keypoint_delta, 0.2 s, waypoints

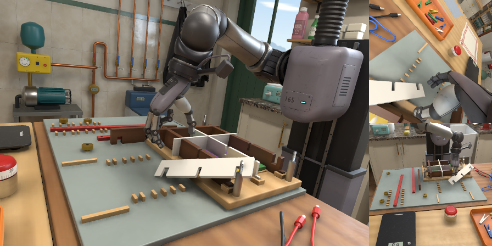R -1 152 477, 32 92 22, -88 38 -30, 56, tips 13 5 104, 20 73 105, 5 74 105, -8 33 56. Base. Camera 261, 3 25 97, 99 -12 0

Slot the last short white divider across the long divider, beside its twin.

R504510481506480535534498485t500500500i500500500m500499500r500500499 B500500500
